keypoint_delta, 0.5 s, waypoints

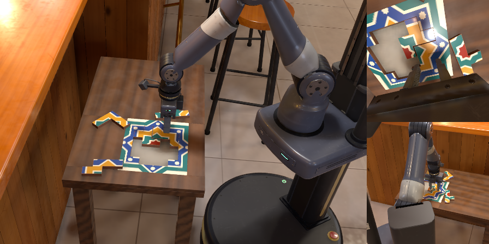R 22 959 1077, 0 100 0, 1 0 100, 40. Camera 1762, 5 66 75, 100 -8 0

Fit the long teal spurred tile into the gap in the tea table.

R504494583515498492488500503
